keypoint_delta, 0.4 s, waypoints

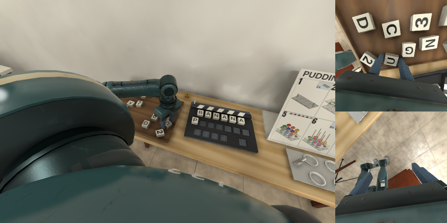R 409 262 -94, 0 100 1, 71 1 -71, 110. L -1 483 374, -2 100 0, 71 1 70, 42. Base. Head 45 47. Camera 508, 0 73 68, 100 0 0

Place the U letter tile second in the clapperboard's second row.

L500500500490500491510500510 B500500500
